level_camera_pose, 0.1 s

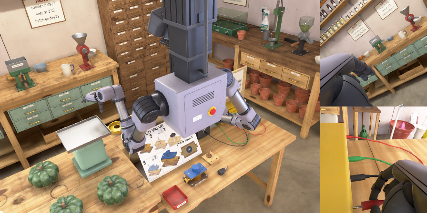R 405 1242 1622, -13 90 41, 99 14 1, 0, tips 12 35 108, 22 54 110, 5 45 63, -12 44 56, -28 41 51. L -453 845 1349, -25 93 25, 68 36 -64, 96, tips 15 12 123, 26 -105 124, 5 -106 125, -16 -106 122, -40 -102 103. Base. Camera 2066, -4 55 83, 100 8 0
R601811655487590541599514501000t500500500i500500500m500500500r500500500l500500500 L387711587475593525568536436096t500500500i500500500m500500500r500500500l500500500 B500500500

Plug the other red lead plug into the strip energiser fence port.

R600810657487590541599514501000t506515492i499487491r500499500l500500499
